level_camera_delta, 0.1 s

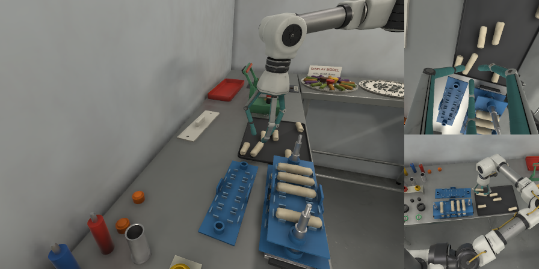R 185 340 554, -4 100 3, 83 5 -56, 38, tips 0 -26 199, 22 13 199, -22 12 199. Base. Camera 414, -1 52 86, 100 2 0

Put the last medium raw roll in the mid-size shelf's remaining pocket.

R499520508500500500499t500500500i500500500m499501500 B500500500
